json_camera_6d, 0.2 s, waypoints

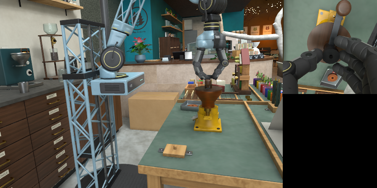R 282 -82 878, 2 98 21, -99 -1 13, 28, tips 0 -25 176, 30 16 177, 0 27 179, -30 17 177. Camera 349, -6 -98 -21
{"arm": {"position": [0.282, -0.082, 0.878], "rotation": [-0.126, 0.214, -0.969, -0.992, -0.010, 0.127], "gripper": 0.028, "thumb": [0.000, -0.025, 0.176], "index": [0.030, 0.016, 0.177], "middle": [0.000, 0.027, 0.179], "ring": [-0.030, 0.017, 0.177]}}

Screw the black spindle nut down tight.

{"arm": {"position": [0.281, -0.082, 0.878], "rotation": [-0.123, 0.214, -0.969, -0.992, -0.010, 0.123], "gripper": 0.014, "thumb": [0.000, -0.024, 0.176], "index": [0.030, 0.016, 0.177], "middle": [0.000, 0.026, 0.179], "ring": [-0.030, 0.018, 0.177]}}
